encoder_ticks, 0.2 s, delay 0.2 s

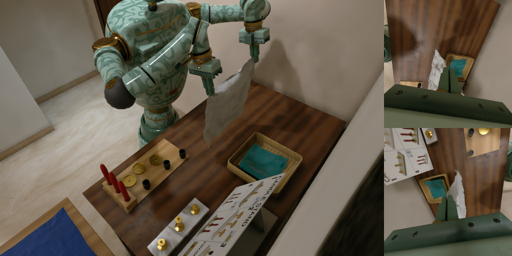R joints 101 31 -66 108 137 -135 36, 477 -114 376, 25 6 -97, -97 2 -24, 2. L joints 101 40 -66 110 141 -138 32, 479 174 376, 24 -1 -97, 97 2 24, 2. Torso joints 313. Base. Camera 897 -651 897, -48 50 -72, 74 67 -2
3201,2403,1291,3276,3612,514,2459,2,3199,2499,1298,3303,3649,473,2417,2,313,0,0,2048

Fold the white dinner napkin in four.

3199,2401,1291,3278,3614,512,2454,5,3216,2499,1281,3302,3653,480,2410,2,313,0,0,2048
